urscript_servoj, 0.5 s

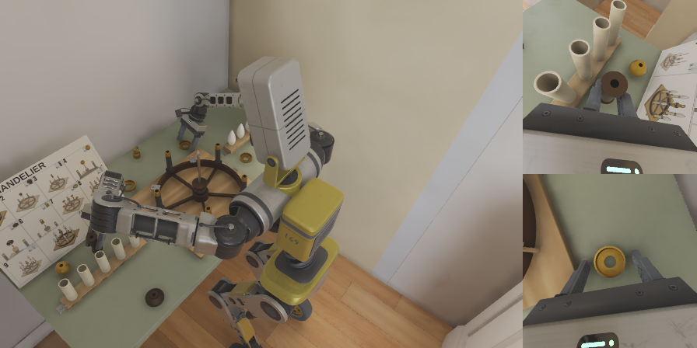R joints 86 20 -120 37 -35 60 -81, 621 -169 18, 9 47 -88, 98 -17 1, 76. L joints 100 34 -131 79 -97 100 152, 459 391 69, -26 69 -67, 94 35 0, 25. Torso joints 332. Base. Camera -284 627 1147, 36 -57 -74, -79 -61 8
servoj([1.5073, 0.3552, -2.0998, 0.6423, -0.6143, 1.0532, -1.4081]) # right
rq_move(79) # right
servoj([1.7496, 0.5989, -2.2881, 1.3745, -1.6888, 1.7383, 2.6541]) # left
rq_move(198) # left
set_torso([0.332])
set_base([0.000, 0.000, 0.0000])

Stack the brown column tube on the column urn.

servoj([1.5104, 0.3570, -2.1003, 0.6460, -0.6147, 1.0534, -1.4062]) # right
servoj([1.9842, 0.5460, -2.2392, 1.8587, -1.7813, 1.7752, 2.5887]) # left
rq_move(221) # left
set_torso([0.330])
